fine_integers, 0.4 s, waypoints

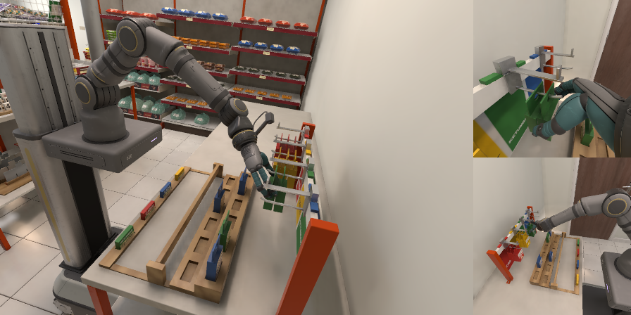R 668 -161 998, 70 0 -71, 0 -100 0, 62, tips 12 2 105, 18 77 105, 4 76 105. Base. Camera 650 -632 1313, -15 86 -48, 97 23 11
66783,-16130,99781,29046,16,11954,6189,1227,193,10459,1810,7658,10515,358,7627,10536,0,0,0

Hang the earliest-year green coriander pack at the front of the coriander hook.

62440,-16912,100222,29039,20,11957,6257,1231,162,10456,1805,7684,10513,364,7690,10534,0,-6,-4
